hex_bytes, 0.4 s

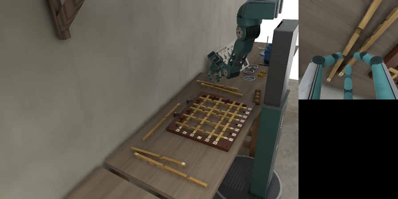R 439 997 1835, 0 100 0, -59 0 -80, 35, tips 0 -26 153, 22 13 153, -22 13 152. Base. Camera 1072, -6 52 85, 99 12 0

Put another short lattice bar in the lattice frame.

81A7ED896800800800C358008008008008008008008008008038007FD
